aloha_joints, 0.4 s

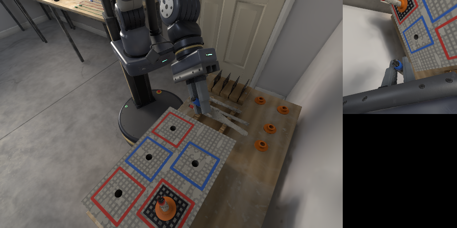R joints 3 32 85 -25 20 -80, 667 -58 315, 69 -17 -70, -72 -20 -66, 14. Torso joints 473. Base. Camera 850 -227 609, -56 27 -79, 50 86 -6
[0.045, 0.559, 1.488, -0.435, 0.344, -1.393, 0.13, 0.473, 0.000, 0.000, 0.000]

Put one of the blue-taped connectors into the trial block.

[0.050, 0.634, 1.188, -0.532, 0.609, -2.045, 0.00, 0.473, 0.000, 0.000, 0.000]
